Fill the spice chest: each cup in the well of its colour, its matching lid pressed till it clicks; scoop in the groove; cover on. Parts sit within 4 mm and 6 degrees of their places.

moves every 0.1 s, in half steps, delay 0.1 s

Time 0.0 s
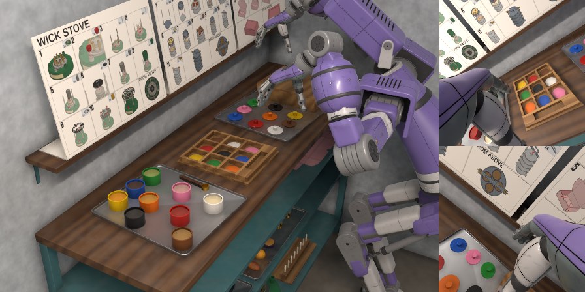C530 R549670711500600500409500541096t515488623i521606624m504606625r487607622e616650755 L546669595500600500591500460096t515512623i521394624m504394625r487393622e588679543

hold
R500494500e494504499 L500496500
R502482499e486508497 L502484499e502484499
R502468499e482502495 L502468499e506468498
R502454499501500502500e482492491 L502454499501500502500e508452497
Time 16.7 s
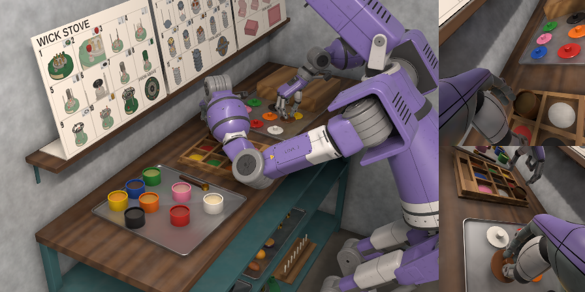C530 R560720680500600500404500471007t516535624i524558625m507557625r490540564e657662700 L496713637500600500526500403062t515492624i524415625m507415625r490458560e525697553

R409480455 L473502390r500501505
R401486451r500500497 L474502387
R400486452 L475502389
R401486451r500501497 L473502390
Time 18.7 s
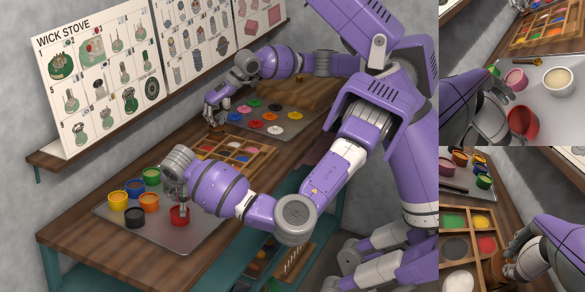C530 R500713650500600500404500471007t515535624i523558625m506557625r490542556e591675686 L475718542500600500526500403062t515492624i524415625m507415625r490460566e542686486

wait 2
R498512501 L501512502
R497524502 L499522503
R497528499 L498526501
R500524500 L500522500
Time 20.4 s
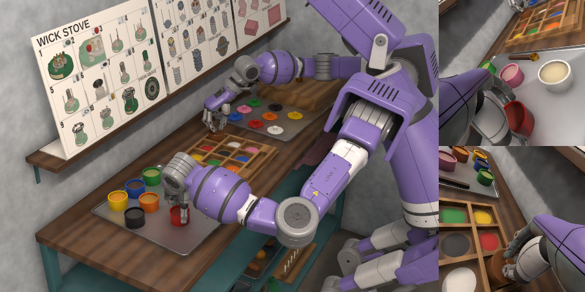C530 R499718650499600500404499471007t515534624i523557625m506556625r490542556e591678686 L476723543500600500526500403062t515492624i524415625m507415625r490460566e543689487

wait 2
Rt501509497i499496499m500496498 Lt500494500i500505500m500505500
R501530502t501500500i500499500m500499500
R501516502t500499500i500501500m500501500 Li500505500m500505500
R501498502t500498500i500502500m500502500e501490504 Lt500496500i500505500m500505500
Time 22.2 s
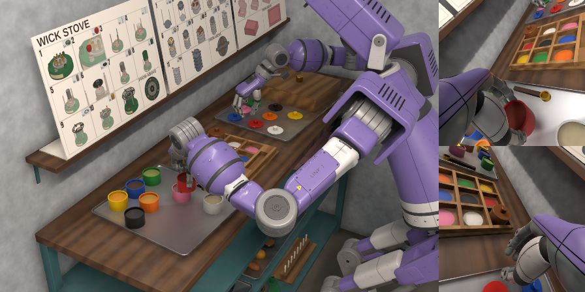C530 R527717675499600500404499471019t515529625i523564625m506564625r490540565e622673700 L479713570500600500526500403048t515485624i524422626m507422625r490460559e533691499

R527520522 L518494609
R513518513 L519494610
R505512504 L519496610r500499499
R501506502 L519496610
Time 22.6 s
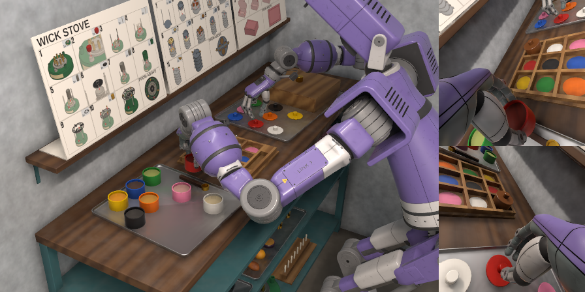C530 R534721681500600500404500471019t515529625i523564625m506564625r490540566e630673701 L483711593500600500526500403048t515485624i524422626m507422625r490459557e526694516

L521494612
L519494610
L519494606
L517498600
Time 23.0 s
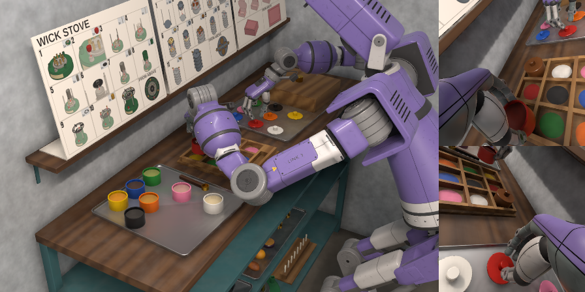C530 R534722681500600500404500471019t515529625i523564625m506564625r490540566e630674701 L487710617501600500526499403048t515485624i524422626m507422625r490458556e522695535

L515508582
L513518561
L506522534
L502522513
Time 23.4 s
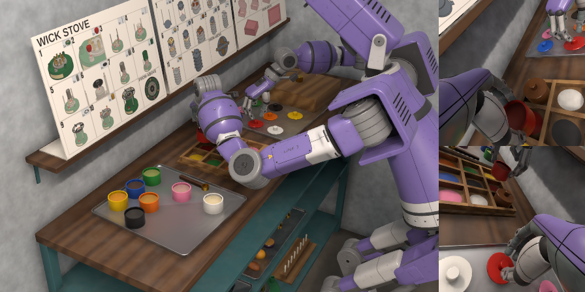C530 R534722681500600500404500471019t515529625i523564625m506564625r490540566e630674701 L490712634500600500526499403048t515485624i524422626m507422625r490458556e522694550

L499514503
L500506500
hold
hold
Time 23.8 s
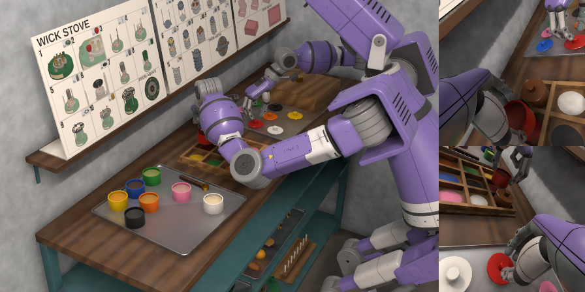C530 R534722681500600500404500471019t515529625i523564625m506564625r490540566e630674701 L491715636500600500526500403048t515485624i524422626m507422625r490458556e523695551

hold
hold
L502498499
L503498498
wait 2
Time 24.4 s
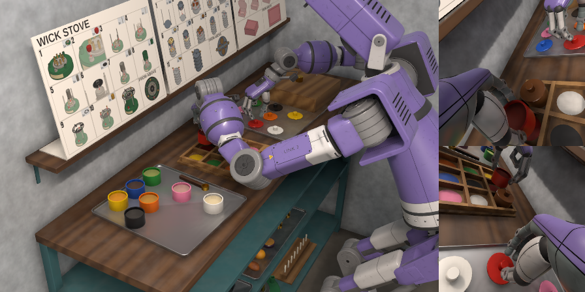C530 R534722681500600500404500471019t515529625i523564625m506564625r490540566e630674701 L491715636500600500526500403048t515485624i524422626m507422625r490458556e523695550

hold
R500508500 L500512500
R500518500 L502522499
R500522500 L502528499
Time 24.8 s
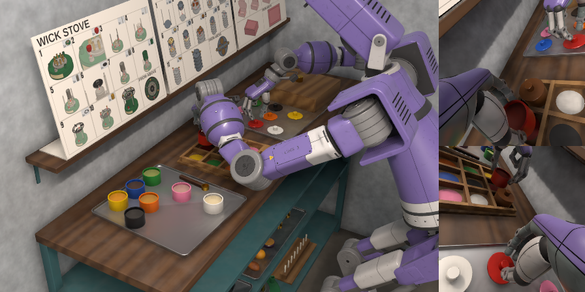C530 R534723681500600500404500471019t515529625i523564625m506564625r490540566e630674701 L491716636500600500526500403048t515485624i524422626m507422625r490458556e523696550

R500520500 L500526500
R500512500 L500524500
R500506500 L500522500
hold
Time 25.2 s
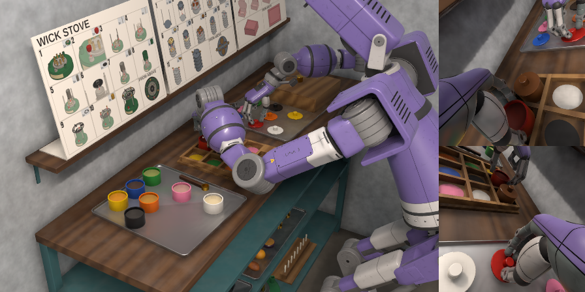C530 R534726681500600500404500471019t515529625i523564625m506564625r490540566e630675701 L491722636500600500526500403048t515485624i524422626m507422625r490458556e525698549

L500504500
hold
hold
Rt500504499i500499500m501498500 L500500500t500487498i500507499m499507499r500499500
Rt500506500i500497501m501496501 Lt500495500i500502500m500502500
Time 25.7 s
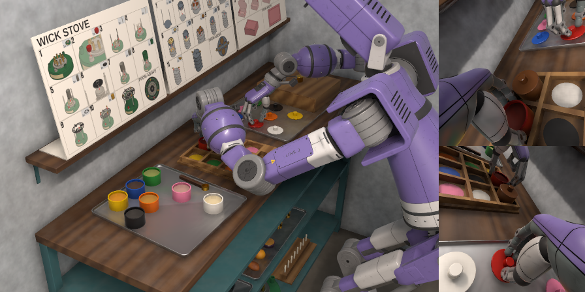C530 R534726681500600500404500471019t515530625i523564625m506564625r490540566e630675700 L491723636500600500526500403048t515485624i524422626m507422625r490458556e525699549

Lt500501500i500499500m500499500r500501500
Rt500504500i500496500m500495500 L500496500t500501500r500501500
Rt500505500i500494500m500494500 L500484500t500502500i500498500m500498500
R500498500t500501499i500494499m500498499 L498470497500498500500t500502500i500498500m500498500
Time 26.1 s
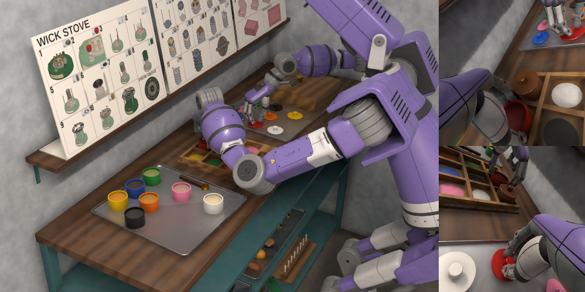C530 R534726681500600500404500471011t515534625i524561626m507560626r490540566e630675701 L491722636500600500526500403051t515487624i524420626m506420625r490458556e525699549

R500488500t500505498i500498499m499497498 L483460478500488500500t500505500i500494500m500494500r500500502
R498474497t501512496i499497498m499495497r500500498 L465462456500478500500t500505500r500501505
R483460482t502518494i499495498m499493497r500500497 L448476434500474500500r500501505
R466456465t501514496i499495498m500495498 L436492420500474500500r500501506
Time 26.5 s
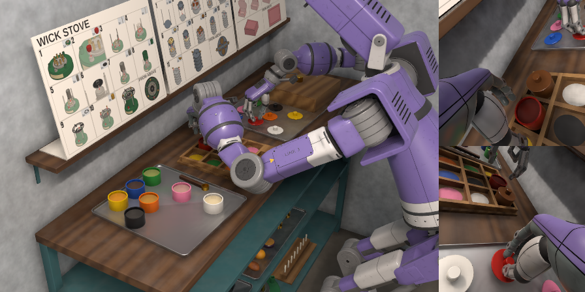C530 R534723680500600500404500471008t515535624i524559625m506558625r490540565e630675701 L486714630500600500536500407061t515491624i524415626m506415625r490459559e523696547

R450464447t501512496m500494497r500500497 L430500412500474500500r500501505
R436472435i499494498r500500497 L429502410500472500500
R429476427t501512496e413500479 L430502412500472500500r500500502
R428476426r500500497e410496474 L430504412500474500500r500500501
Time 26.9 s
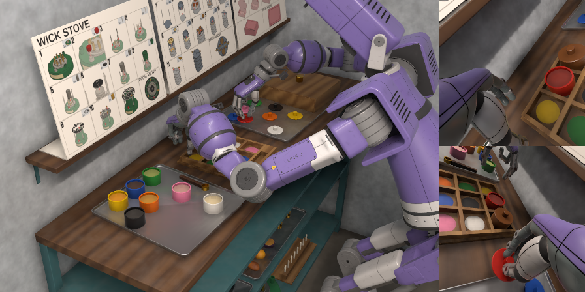C530 R522715669500600500404500471007t515536624i524559625m506559625r490540561e618675699 L472714611500600500554500416063t515492624i524414626m506414625r490460565e522695535

R427476424t501513496i498494498m500493497e411496469 L429502410500474500500
R429478425r500501497e414496462 L430502412500472500500
R429478427i498493498 L431500414498472501500
R430480429t501514495r500501498 L431502414498474501500
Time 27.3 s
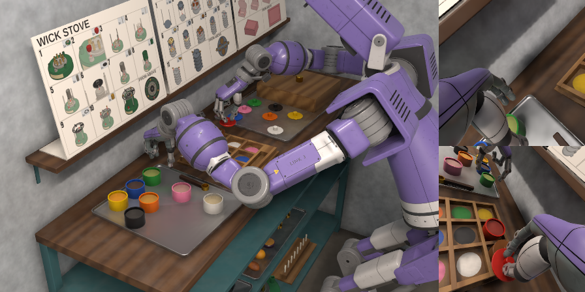C530 R507710653500600500404500471008t515536624i524559625m507559625r490541558e599674692 L457715592500600501570500428063t515492624i524414626m506414625r490460566e522693526

R434484431r500501498 L431502414500474500500
R441490438t501516494i499492497m499492496 L431502414500474500500
R457510454r500501499 L434502414498472501500
R474526472 L440502422499474503500
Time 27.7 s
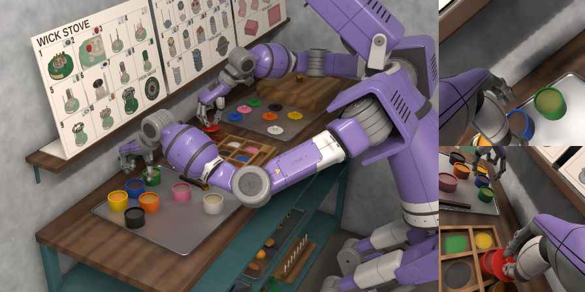C530 R494708639500600500404500471007t515536624i524559625m506559625r490542556e583673681 L443715573501600500582500443063t515492624i524414626m506414625r490460566e522689522

R489532488r500501500 L448504434499474503500
R498524497 L458510449500476500500
R500514500 L473514468500482500500
L486514483498490501500
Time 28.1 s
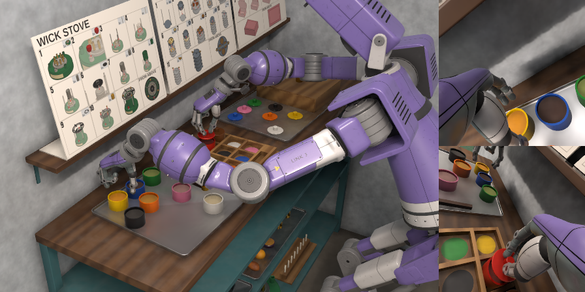C530 R491713636500600500404500471007t515537624i524558625m506558625r490543556e580675677 L432717560501600501591500459063t515492624i524414626m506414625r490460566e520686521

L495512493
hold
hold
hold
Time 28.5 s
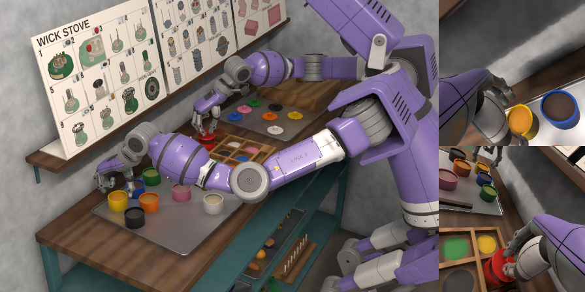C530 R491714636500600500404500471007t515537624i524558625m506558625r490543556e580676677 L431718559500600500592500461063t515492624i524414626m506414625r490460566e520686521

R501510502 L500510500
R502522503 L500520500
R501526502e504506502 L500524500
R500524500 L500522500t500497500i500502500m500503500
R500528500 L500514500t500491500i500508500m500505500
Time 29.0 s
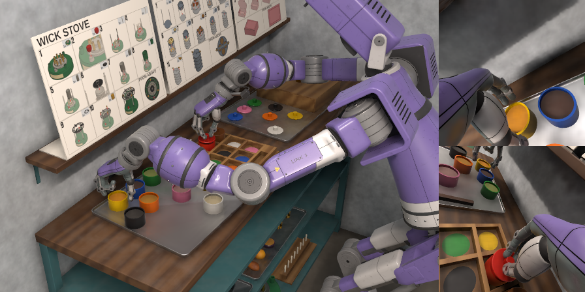C530 R492717636500600500404500471007t515537624i524558625m506558625r490543556e581677678 L431722559500600500592500461063t515492624i524414626m506414625r490460566e521687521

R500534500t501512496i498494498m500494498 L500506500t500495500i500510500m500505500
R501536502t500504499i499498500m500498500 Lt500496500i500505500m500505500
R501530502t501500500i500501500m500501500 Lt500501500i500501500m500505500
R501516502t500499500i501502500m500502500 Lt500497500i499502500m500501500
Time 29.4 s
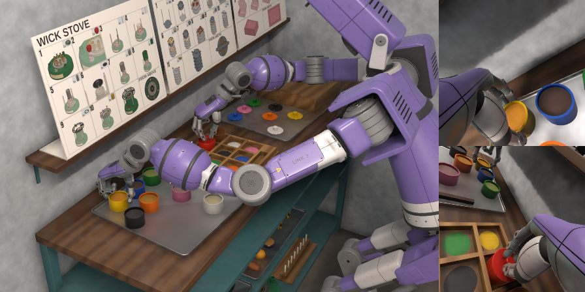C530 R492718636499600499404499471007t515536624i524558625m506558625r490543556e581678677 L432723559500600500592500461052t515487624i524421626m506420626r490460566e521688522

R501498502t500498500i501503500m500503500 Lt501490499i499506499m500503499r500500498
R501482502t500497500i500503500m500503500 L498502501t501482498i499509499m500505499r500500497
R504468502t500496500i500504500m500504500 L500498500t501482497m500507498
R524460518m500503500 L500486500t501481497i499510498m500508498r500500497
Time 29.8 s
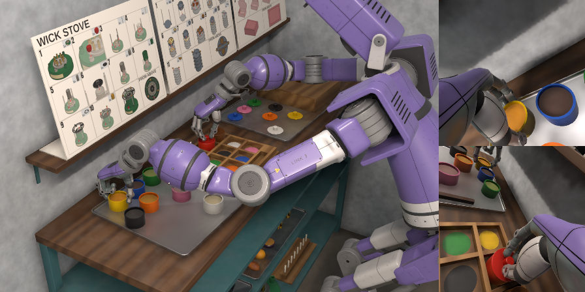C530 R492717636500600500404500471012t515534624i525561625m506561625r490543556e581677678 L431724559500600500592500461049t515486624i524423625m506421625r490460564e521688521

R548462538t500497500i500502500r500498504 L501470502i499511498m500509498r500500497
R572482555r500497506e565490557 L510448510500506500500
R586500565i499500500r500497507 L520436523500512500500r500500497
R591510566r500499506 L540452548500522500500e499492491
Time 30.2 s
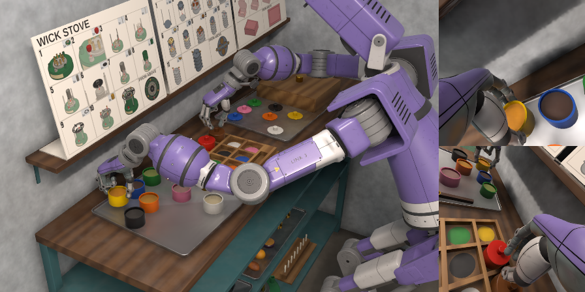C530 R501711644499600500404499471018t515531624i524564625m506564625r490541559e589674686 L432718560500600500591500460048t515485624i524423625m507422625r490460560e520686521

R593512570r500500504 L560478573500530500500r500499497
R592512568t500499501 L572496584500532500500
R592512571r500500501 L574500587502532499500
R591512569r500500501 L571502587502532499500t502482497r500499499
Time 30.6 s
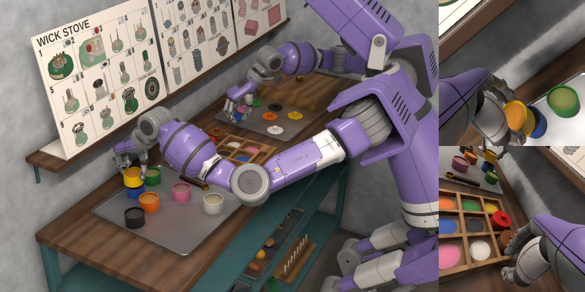C530 R520713658499600500404499471019t515530624i524564625m506564625r490540565e610675697 L443711573499600500582500443048t515485624i524423625m507422625r490459557e521687520

R592512571e609476522 L571502587500534500500
R591512569 L573502586499534498500
R591512569 L573502586501532497500m499508498r500499499
R592512571 L571502587502532499500
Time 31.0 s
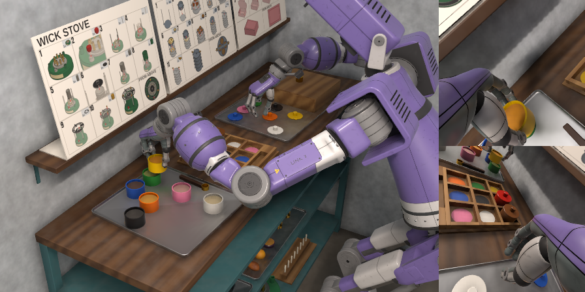C530 R539715673499600500404499471020t515529625i524564625m506564625r490540566e633671702 L458712591499600500566500425048t515486624i524423625m507422625r490458556e522691524

R591510569 L570502585500532500500
R589512567 L569502584500534500500
R582512560 L563500575502532499500
R569512552 L553504563502530499500
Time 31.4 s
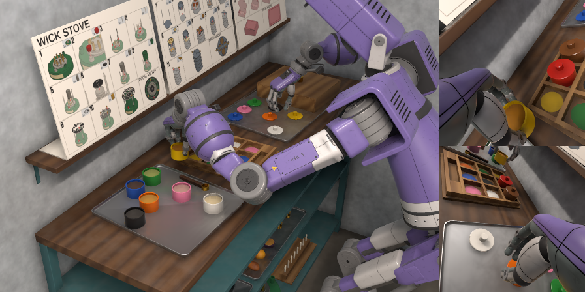C530 R558717687499600500404499471020t515529625i524564625m506564625r490540566e655663700 L473712610499600500546500411048t515486624i524423625m506422625r490457556e522694533

R555514542 L542508551500528500500
R536518528 L527514532500522500500
R516518513 L513516515500512500500
R506512505 L505512507
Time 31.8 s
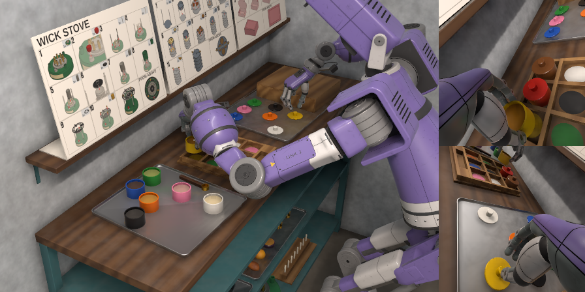C530 R570720697499600500404499471020t515529625i524564625m506564625r490540566e664657697 L482714621499600500528500404048t515486624i524423625m506422625r490457556e522695539

hold
R500500500
hold
R499502498
R499510498 L502508499
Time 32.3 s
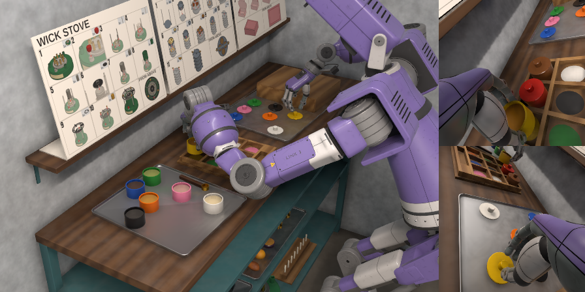C530 R571722697500600500404500471020t515529625i524564625m506564625r490540566e665657697 L483715622500600500526500404048t515486624i524423625m506422625r490457556e523695540

R499518498 L502518499
R500520500 L502524499
R502518499 L500526500
R502514499 L500526500
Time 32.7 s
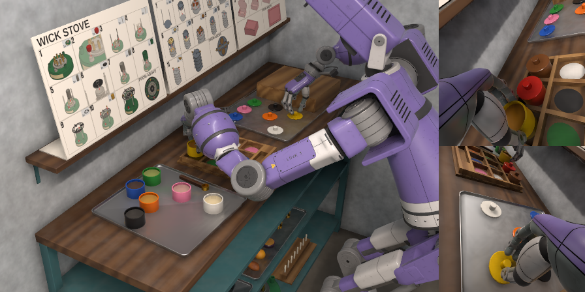C530 R571725697500600500404500471020t515529625i524564625m506564625r490540566e664658698 L483718622499600500526500404048t515486624i524423625m506422625r490457556e524697539

L500522500
R500502500
L500504500
hold
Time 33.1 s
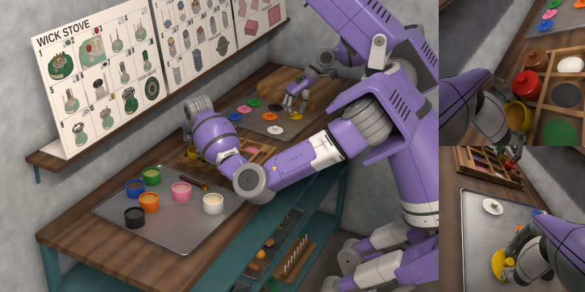C530 R571726697500600500404500471020t515529625i524564625m506564625r490540566e664658698 L483723622500600500526500404048t515486624i524423625m506422625r490457556e525699539

hold
Rt500505500i500497500m500496500 Lt500489499i499506499m500505499
Rt500506500i500496500m500495500 Lt500498500i500501500m500501500
Ri500496500 L500498500t500501500i500499500m500499500
R498500501t500506499i500496500m500495500 L500496500t500501500i500498500m500498500
R498488501t500507499i500496500m501500500 L500486500t500502500i500498500m500498500
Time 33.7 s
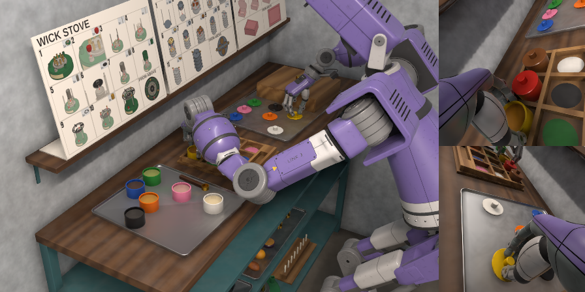C530 R571726697500600500404500471013t515533625i524561625m506561626r490540566e664658698 L483722622499600500526500404051t515487624i524422625m506421625r490457556e525699539

R495474496t500502500i500495500m500501500 L501474497t500502500i500497500m500497500
R478462481t500507498i499498499m500497498r500500499 L504462478t500505500i500494500m500495500r500501503
R458460463t501512496i499495498m499492497r500500497 L508460456r500502506
R437470446t502513495m500493497 L514474428t500503500r500502508
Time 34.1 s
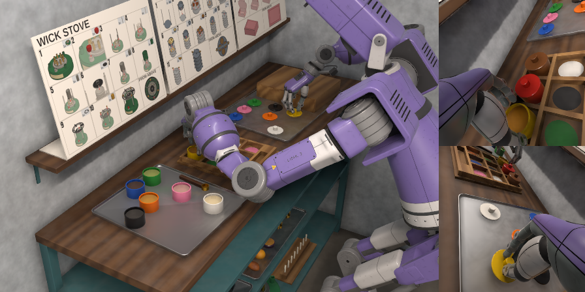C530 R569722695500600500404500471010t515535625i524559626m506560626r490540566e663658698 L484718620499600500526500404057t515490624i524418625m506418625r490458556e524697538

R423480436i499495498m500494498r500500497e430536518 L519490407
R418488433t501513496i499494498m500494498r500500497 L522502398r500500504
R414488428500498500500 L523504395r500500503
R416490426i499493498m499493498r500500497 L523504395
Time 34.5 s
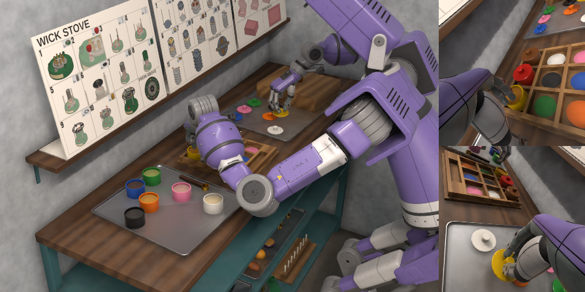C530 R554717683500600500404500471008t516536624i524559625m506559625r490540562e650665701 L488714602499600500527501404062t515492624i524415625m506415625r490460564e527698521

R416488429m499493497r500501497 L523504395
R418488430 L521504396
R418490430t501514495m500493497r500501497e397520488 L522504398e548462400
R418490430r500501498e397514480 L520504402e551456405
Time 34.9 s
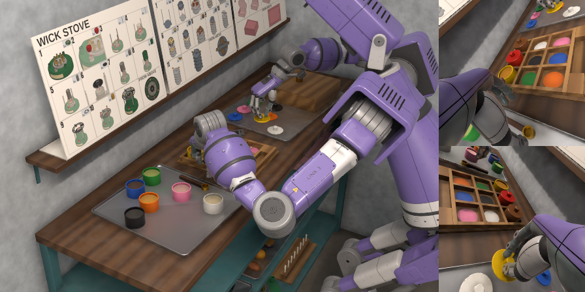C530 R537715668500600500405500470007t515537624i524558625m506559625r490541559e629673701 L492715581499600501527501404063t515493624i524415625m506415625r490460566e535695500

R417488431t501515495m500492497e397510473 L519504410
R417490431t501517494i498492497m500491496r500501499 L515508427
R416490429r500501499 L511512442
R418490430 L507514464
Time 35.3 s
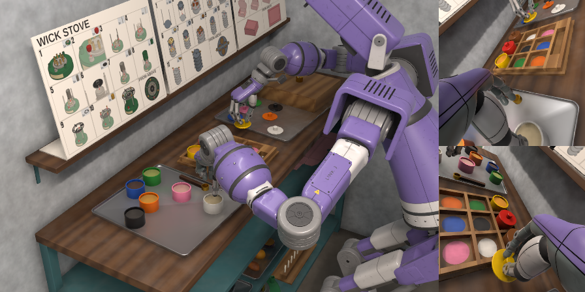C530 R519712653501600499405500470007t515537624i524558625m506559626r490542556e607675695 L497716562499600500526501404063t515493624i524415625m506415625r490460566e546686483

R417488428 L505514479
R419490431 L503510493
R417490431e416486436
R422492435e426482437
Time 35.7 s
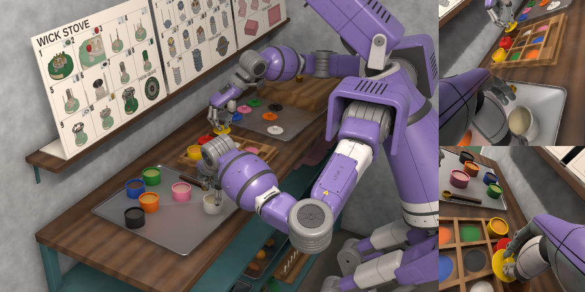C530 R502710638501600499405501470007t515537624i524558625m506559626r490543556e587675684 L498718557499600500526500404063t515493624i524415625m506415625r490460566e550685479

R428492440
R442504450
R455516463
R474522479
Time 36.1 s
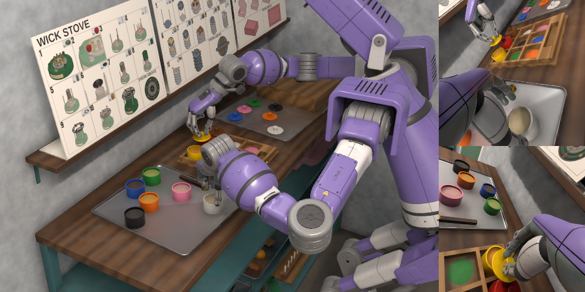C530 R487709625501600500405501470007t515537624i524558625m506559626r490543556e573672670 L498718557500600500526500404063t515493624i524415625m506415625r490460566e550685479

R490522492
L500500500
R500506500
hold
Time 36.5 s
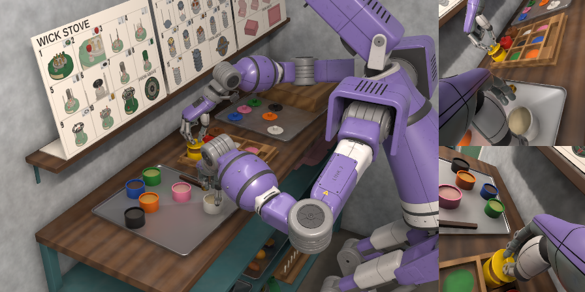C530 R483713622500600500405500470007t515537624i524558625m506559626r490543556e571674666 L498718557499600500526500404063t515493624i524415625m506415625r490460566e550685479

hold
R501512502 L500512500
R501522502 L500522500
R500526500 L500526500
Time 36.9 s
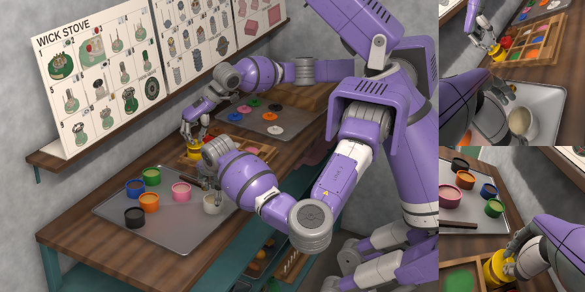C530 R483714622500600500405500470007t515537624i524558625m506559626r490543556e571675666 L498719557499600500526500404063t515493624i524415625m506415625r490460566e550685479

R499524498 L500522500t500497500i500503500m500503500
R500530500 L500514500t500491500i500505500m500505500
R500534500t501513496i498494498m500494498 L500508500t500490500i500505500
R501536502t500505499i500499500m500498500 L498504501t500496500i500505500m500505500
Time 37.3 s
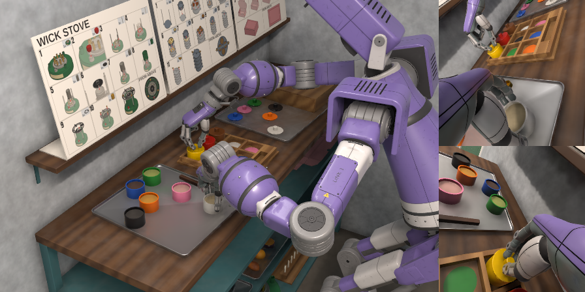C530 R483718622499600499405499470006t515536624i524557625m506558625r490543556e571677666 L498723557499600500526500404058t515490624i524417625m506417625r490460566e551687480

R501530502t501500500i500501500m500501500 Lt500501500i500505500m501500500
R501516502t500499500i500502500m500502500 Lt501497500i500502500m500502500
R500498500t500498500i500502500m500502500 L496500501t501489499i499503500m500504499r500500497
R500484500t500496500i500503500m500503500 L498486501t502481497i499506499m500508498
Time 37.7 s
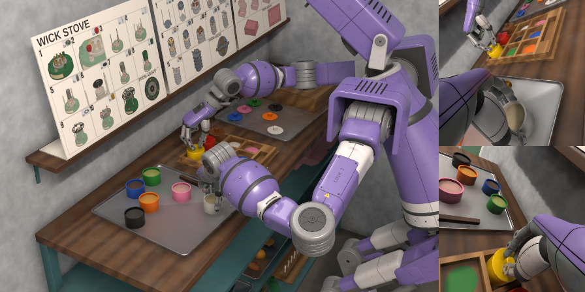C530 R483718622500600500405500470008t515536624i524559625m506560625r490543556e571677666 L498724557499600500526500404052t515487625i524421625m506419625r490460566e551687480

R502470503t500494500i500505500m500505500r500499502 L500472507t501482497r500500497
R522460514t500494500m500504500r500499505e512478528 L507462532t501482497i499509499m500510498r500500497
R545462530t500496500i500502500m500502500r500499505 L513462561i499510499r500500497
R567482549t500499500r500499505 L516474588
